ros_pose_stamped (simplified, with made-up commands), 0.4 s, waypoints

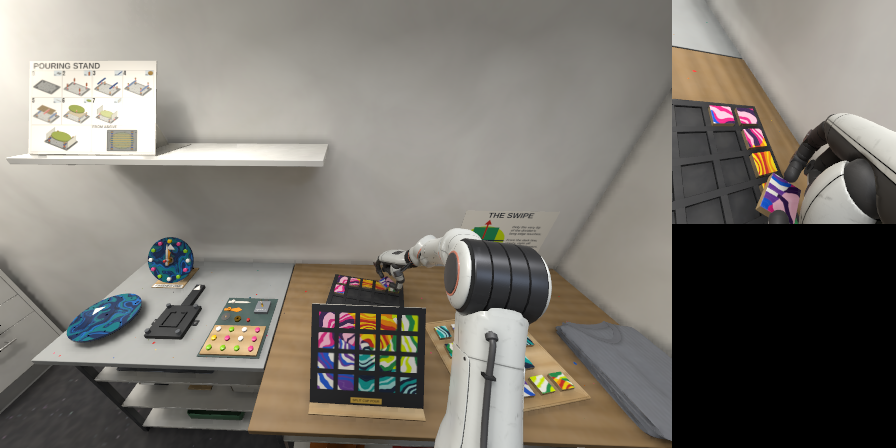R 727 -36 112, 6 0 -100, 85 52 5, 22, tips 24 37 155, 25 97 157, 9 64 89, -14 61 79, -31 59 72. Base. Camera 32 158 792, 87 2 -50, 3 -100 0
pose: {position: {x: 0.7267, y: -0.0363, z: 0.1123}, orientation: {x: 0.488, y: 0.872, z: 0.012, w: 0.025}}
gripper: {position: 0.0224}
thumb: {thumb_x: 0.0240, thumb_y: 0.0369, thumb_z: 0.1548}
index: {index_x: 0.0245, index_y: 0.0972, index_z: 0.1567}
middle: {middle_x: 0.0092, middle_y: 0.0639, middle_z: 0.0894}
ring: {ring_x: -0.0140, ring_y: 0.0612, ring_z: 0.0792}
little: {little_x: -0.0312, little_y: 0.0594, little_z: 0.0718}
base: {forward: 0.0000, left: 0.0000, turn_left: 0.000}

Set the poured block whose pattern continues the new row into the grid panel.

pose: {position: {x: 0.7454, y: 0.0515, z: 0.0737}, orientation: {x: 0.246, y: 0.969, z: 0.029, w: 0.019}}
gripper: {position: 0.0073}
thumb: {thumb_x: 0.0249, thumb_y: 0.0466, thumb_z: 0.1516}
index: {index_x: 0.0258, index_y: 0.0881, index_z: 0.1533}
middle: {middle_x: 0.0092, middle_y: 0.0640, middle_z: 0.0894}
ring: {ring_x: -0.0142, ring_y: 0.0616, ring_z: 0.0789}
little: {little_x: -0.0306, little_y: 0.0593, little_z: 0.0718}
base: {forward: 0.0001, left: -0.0002, turn_left: 0.000}
